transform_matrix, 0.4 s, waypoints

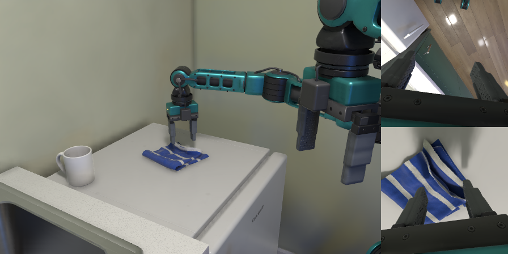R 398 -665 57, 0 0 -100, -100 -4 0, 61. L 346 -29 289, 0 0 -100, 0 100 0, 94. Camera 650 329 511, -25 -89 -38, -96 28 -1
right matrix: 0.037 -0.999 -0.002 0.398 -0.999 -0.037 -0.002 -0.665 0.002 0.002 -1.000 0.057; gripper: 0.061
left matrix: -1.000 -0.001 0.000 0.346 -0.001 1.000 -0.001 -0.029 0.000 -0.001 -1.000 0.289; gripper: 0.094

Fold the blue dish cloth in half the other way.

right matrix: 0.447 -0.894 -0.001 0.393 -0.894 -0.447 -0.002 -0.670 0.002 0.002 -1.000 0.038; gripper: 0.055
left matrix: -1.000 -0.001 0.000 0.346 -0.001 1.000 0.000 -0.029 0.000 0.000 -1.000 0.289
